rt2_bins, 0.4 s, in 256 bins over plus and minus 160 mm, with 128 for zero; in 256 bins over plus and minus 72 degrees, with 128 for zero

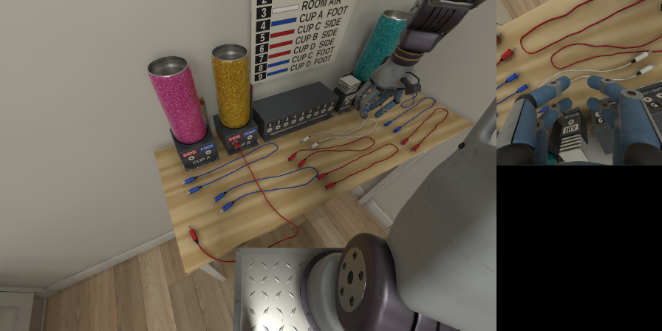R 777 -185 121, 2 1 -100, -10 99 1, 23, tips 18 -20 147, 18 20 146, -18 19 147, -18 -19 147. Base. Head 0 55. Camera 304 190 493, 58 0 -82, 0 -100 0

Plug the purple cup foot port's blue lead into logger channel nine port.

0 142 127 129 135 129 52 209 128 128 128 128 128 128 128 128 128 128 128 128 128 128 128 128 128
